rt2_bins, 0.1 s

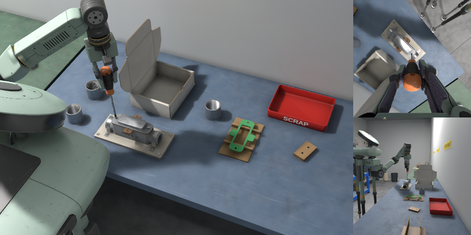R 579 67 242, 0 0 -100, -70 71 0, 31. Base. Camera -346 -634 1249, 61 31 -72, 41 -91 -5

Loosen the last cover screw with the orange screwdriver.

0 129 128 128 128 128 87 255 128 128 128
